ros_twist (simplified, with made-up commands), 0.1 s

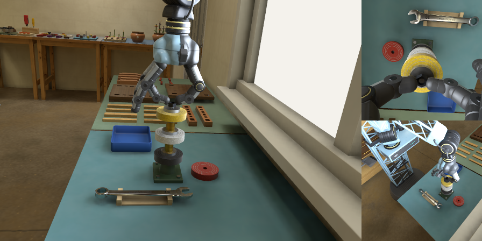R 700 -1 213, 0 0 -100, -100 -2 0, 13, tips 0 -19 158, 30 95 176, 0 17 160, -30 94 176. Camera 617 -749 441, 14 93 -34, 99 -12 8

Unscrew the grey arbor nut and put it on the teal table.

twist: {linear: {x: 0.009, y: -0.001, z: -0.004}, angular: {x: 0.00, y: 0.00, z: -1.61}}
gripper: {position: 0.016}
thumb: {thumb_x: 0.000, thumb_y: -0.012, thumb_z: 0.000}
index: {index_x: 0.000, index_y: 0.000, index_z: 0.000}
middle: {middle_x: 0.000, middle_y: 0.018, middle_z: -0.001}
ring: {ring_x: 0.000, ring_y: 0.000, ring_z: 0.000}
